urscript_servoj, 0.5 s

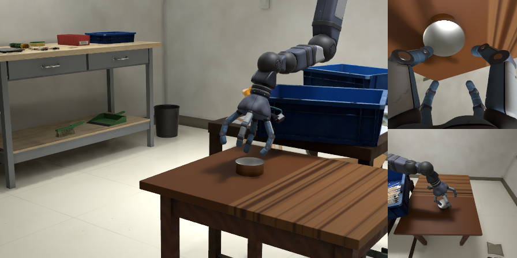R joints 8 9 82 0 -65 -28, 457 -64 88, 43 -6 -90, 85 35 39, 100, tips 0 -58 146, 58 0 147, 0 58 147, -58 0 147. Torso joints 447. Base. Camera 1733 753 484, -77 -60 -22, -62 79 0
servoj([0.1422, 0.1511, 1.4371, -0.0050, -1.1383, -0.4807])
rq_move(85)
set_thumb([0.000, -0.058, 0.146])
set_index([0.058, 0.000, 0.147])
set_middle([0.000, 0.058, 0.147])
set_ring([-0.058, 0.000, 0.147])
set_torso([0.447])
set_base([0.000, 0.000, 0.0000])

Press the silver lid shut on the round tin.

servoj([0.1432, -0.1760, 1.7216, -0.0029, -0.6100, -0.4854])
rq_move(84)
set_thumb([0.000, -0.058, 0.147])
